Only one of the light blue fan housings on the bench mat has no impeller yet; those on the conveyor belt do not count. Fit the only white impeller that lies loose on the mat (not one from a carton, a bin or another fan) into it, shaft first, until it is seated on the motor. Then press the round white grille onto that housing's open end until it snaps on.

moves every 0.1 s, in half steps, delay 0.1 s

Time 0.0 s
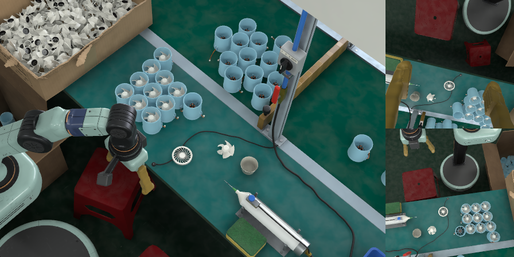C561 R471803391500600500428500569100e426768397

hold
R500504500e500504500
R500512500e500512500
R500524500e500524500
R500534500e500536500
R500546500e494536501
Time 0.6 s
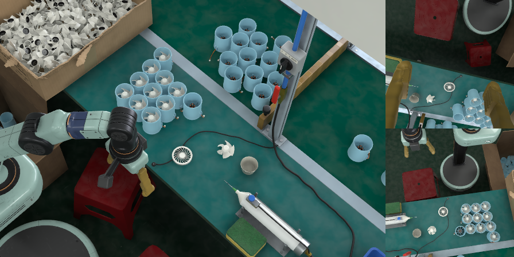C561 R471807391500600500428500569100e426770397

R499554502e488530503
R499550502e492534501
R500542500e497540500
R500540500e500540500
R500542500e498540499
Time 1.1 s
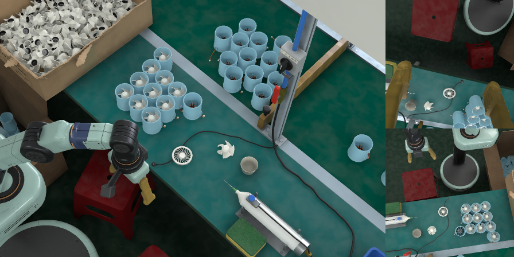C561 R471820391500600500428500569100e425780397

R500542500e497540500
R500540500e500542500
R500540500e500542500
R500540500e500542500
R500540500e500540500
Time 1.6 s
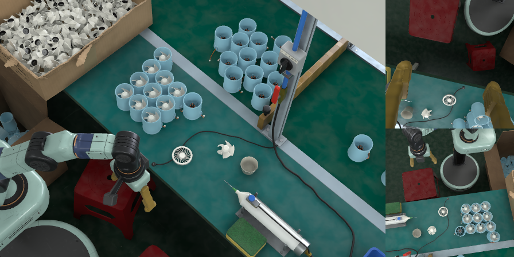C561 R471831391500600500428500569100e425791397

R498538499e500540500
R498538499e500542500
R500542500e500542500
R500542500e500542500
R500536500e504546501
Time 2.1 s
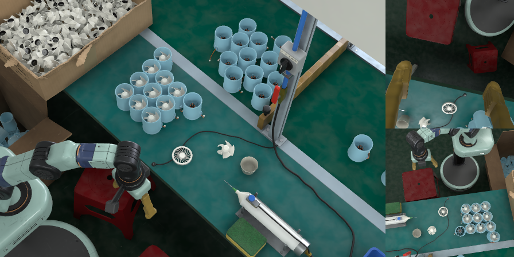C561 R471842391500600500428500569100e425802397

R500526500e511552499
R500514500e508536499
Re503512500
hold
hold
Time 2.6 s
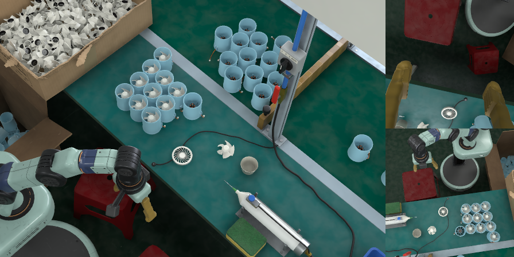C561 R471847391500600500428500569100e426811397

hold
R508504509504510498500
R517508521509522495500
R530512536516540490500
R538512548524554486500
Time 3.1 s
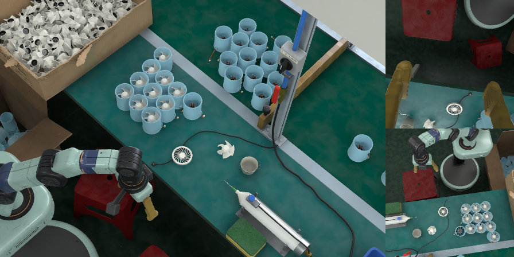C561 R474848394503600504436499577100e426811397

R545514553530562488500
R546514554533566490500
R548514556536568493500
R546512554537568496500
R544512550538568500500
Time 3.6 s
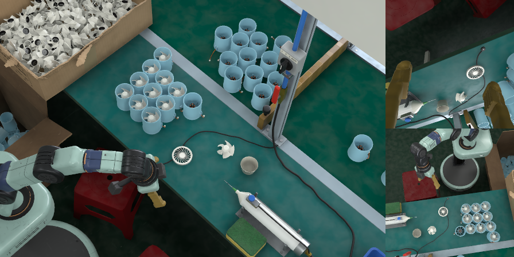C561 R485852408520595525488477597100e425809399

R543512549540566501500
R543512549540566504500
R543512549542566508500
R541512548544564509500
R540512547543562511500
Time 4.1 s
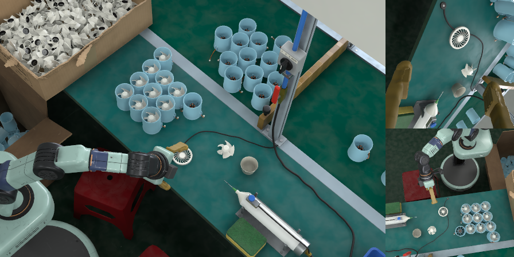C561 R495855420534585540540449576100e424809400

R540510547543562513500
R540510547544560515500
R541512545547560514500
R541512545548560517500
R541514542548558517500
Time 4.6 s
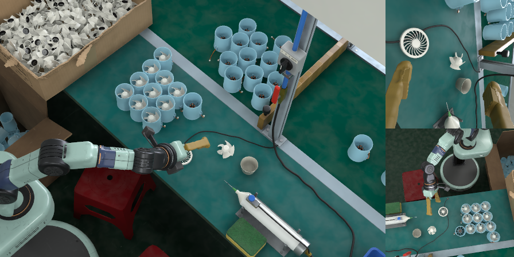C561 R506858433549573548576437518100e426811404

R542516538548558517500
R543520529548558517500
R545524523549558516476
R546526519549556516500
R548528517549556516462
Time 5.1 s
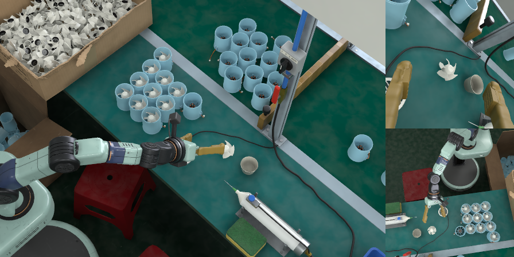C561 R518864443565560546574461446100e430816408

R546528516549554513500
R542526515547548512500
R533518510537538508500
R522512507523526503500
R512504504513512500500
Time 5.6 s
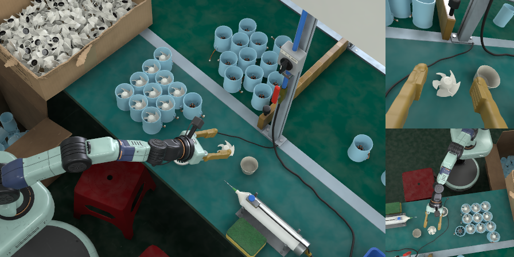C561 R528870446576552539548495412062e435825413

hold
R503498500500500500500
hold
hold
hold
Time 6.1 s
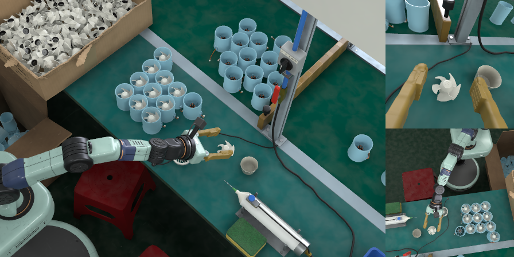C561 R529871447578550538543500410062e436827414

R504508501500502500500
R509518502500504500500
R515530507500506500500
R519538508500506500500
R518538506500506500500
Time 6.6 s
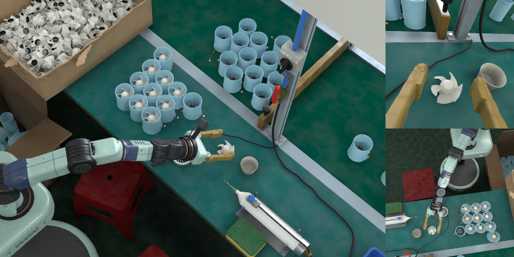C561 R532875447579550535540500409062e437831415

R512530504
R508520503
R504512501
R502506501
hold
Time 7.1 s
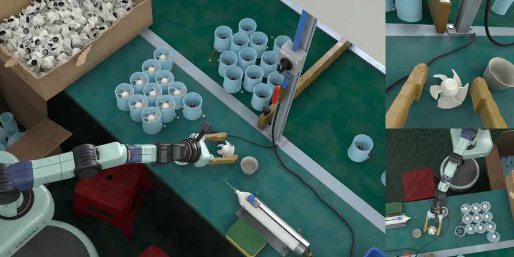C561 R534881448580550534539500408062e439841416

hold
hold
R500500500500500500479
hold
hold
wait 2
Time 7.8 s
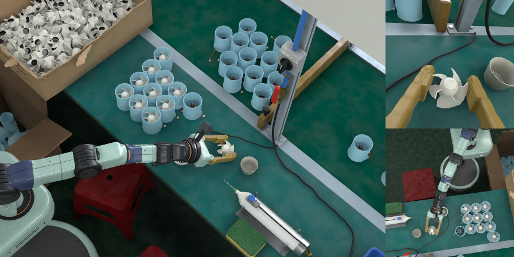C561 R534882448580550534539500408045e439842416

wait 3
R498488499
R496474499
R483454505500496500500
R470436512500490500500
R452428528500484500500
